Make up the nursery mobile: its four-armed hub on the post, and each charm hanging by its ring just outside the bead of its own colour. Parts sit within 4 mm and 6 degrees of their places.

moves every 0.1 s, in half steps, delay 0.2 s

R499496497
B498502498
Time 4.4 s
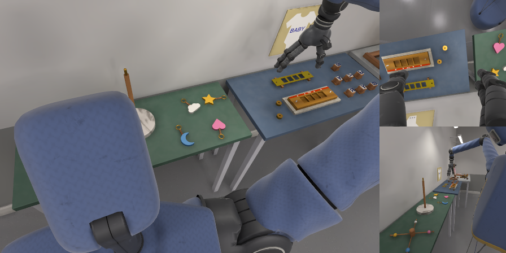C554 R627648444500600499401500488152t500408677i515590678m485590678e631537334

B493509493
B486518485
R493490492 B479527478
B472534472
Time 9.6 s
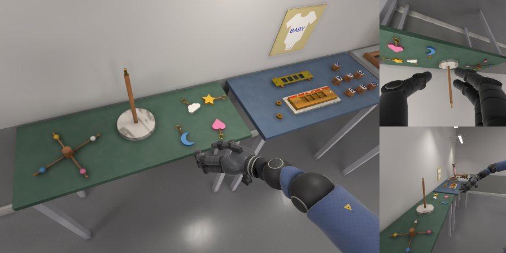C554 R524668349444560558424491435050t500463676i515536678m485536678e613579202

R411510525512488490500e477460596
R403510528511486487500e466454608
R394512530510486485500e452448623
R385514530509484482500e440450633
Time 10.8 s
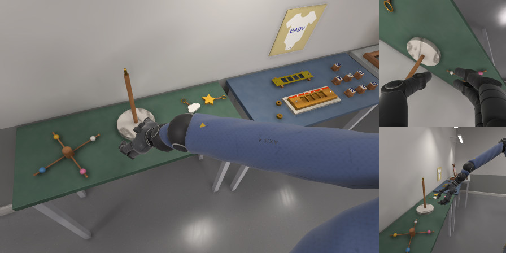C554 R456678367452575545455523414050t500463676i515536678m485536678e585562279

R467500499499494493500e478518536
R470500501496496494500e483522534
R467502504496496494500e485538539
R464504505497496492500e496574547
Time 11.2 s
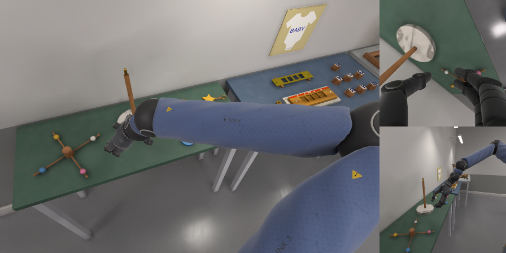C554 R445679368457581540462525411050t500463676i515536678m485536678e575566296

R475502501e506578537
R489500499e508544515
Re504512502
hold
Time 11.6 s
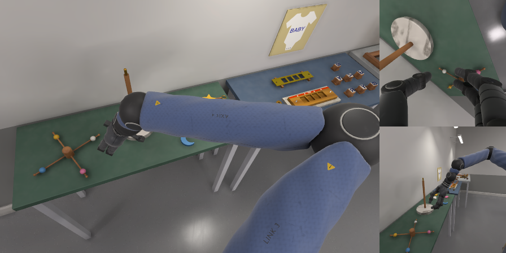C554 R439680369460583538465524409050t500463676i515536678m485536678e573578305

hold
hold
hold
hold
R497496496
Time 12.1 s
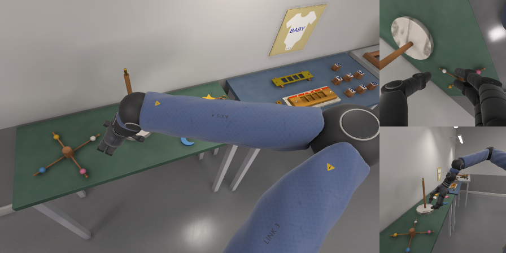C554 R439680369460583538465524409050t500463676i515536678m485536678e573578305

R497494496
hold
hold
hold
hold
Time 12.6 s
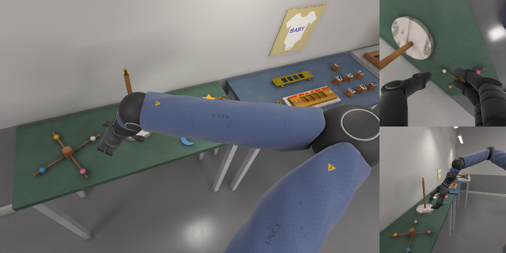C554 R439679369460583538465524409050t500463676i515536678m485536678e573578305

R501498498
R505496498
R512494499500498500500
R520492501e522498478
R525488504499500502500e525494472
R530486504499500502500e530492466
